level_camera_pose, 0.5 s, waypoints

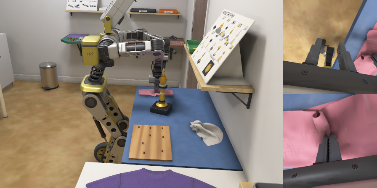R 125 736 1708, 0 100 0, 100 0 2, 2. L 189 630 1907, 0 100 0, 2 0 -100, 33. Base. Camera 751, 1 41 91, 100 -2 0
R531684677500600500600500502002 L547657727500600500502500400033 B500500500

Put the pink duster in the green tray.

R531684677500600500600500502013
